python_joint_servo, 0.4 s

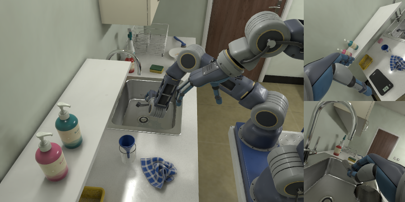R joints 25 64 13 101 58 -74 10, 730 -441 120, 46 -50 -73, -16 -86 49, 0, tips 14 35 103, 18 44 105, 2 42 105, -10 41 101. L joints 0 -25 3 110 0 59 3, 502 106 585, 0 0 -100, -100 0 0, 81, tips 13 10 103, 18 -89 104, 3 -89 105, -11 -90 102. Torso joints 734. Camera 560 580 966, 10 -76 -64, -99 -13 0
right.servo_j([0.439, 1.111, 0.224, 1.760, 1.015, -1.286, 0.167])
right.gripper.move(0.000)
right.move_thumb(0.014, 0.035, 0.103)
right.move_index(0.018, 0.044, 0.105)
right.move_middle(0.002, 0.042, 0.105)
right.move_ring(-0.010, 0.041, 0.101)
left.servo_j([0.008, -0.441, 0.050, 1.916, -0.007, 1.022, 0.046])
left.gripper.move(0.081)
left.move_thumb(0.013, 0.010, 0.103)
left.move_index(0.018, -0.089, 0.104)
left.move_middle(0.003, -0.089, 0.105)
left.move_ring(-0.011, -0.090, 0.102)
torso.move(0.734)

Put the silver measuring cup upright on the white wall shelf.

right.servo_j([0.361, 1.165, 0.184, 1.717, 1.044, -1.399, 0.117])
right.move_thumb(0.016, 0.067, 0.083)
right.move_index(0.016, 0.021, 0.093)
right.move_middle(0.005, 0.029, 0.097)
right.move_ring(-0.010, 0.039, 0.099)
